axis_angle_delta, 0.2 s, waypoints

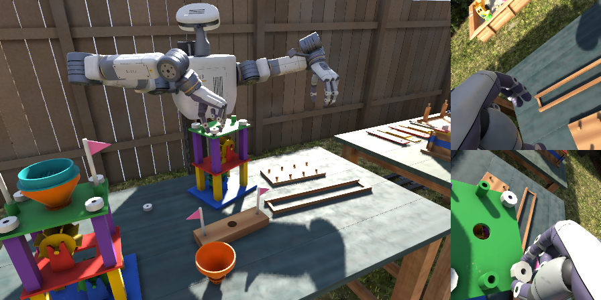R 520 -131 274, 0 0 -100, 22 97 0, 13, tips 14 27 124, 15 64 125, 7 45 62, -10 43 56, -22 41 51. L 479 320 302, 0 0 -100, -100 0 0, 60, tips 15 -9 124, 24 -84 125, 6 -84 125, -10 -40 66, -22 -40 59. Base. Camera 1243 -389 529, -85 34 -40, 39 92 -4

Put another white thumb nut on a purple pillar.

right position: 0.0 0.0 0.0; rotation: 0.00 0.00 -1.00 24.5; gripper: 0.0; thumb: 0.2 1.4 -0.4; index: 0.2 -1.4 -0.4; middle: 0.0 0.0 0.0; ring: 0.0 -0.1 0.0; little: 0.0 0.0 0.0
left position: 0.0 0.0 0.0; rotation: -0.58 -0.58 0.57 0.1; gripper: 6.0; thumb: 0.0 0.0 0.0; index: 0.0 -0.1 0.0; middle: 0.0 0.0 0.0; ring: 0.0 0.0 -0.1; little: 0.0 0.0 0.0
base: 0.0 0.0 0.0
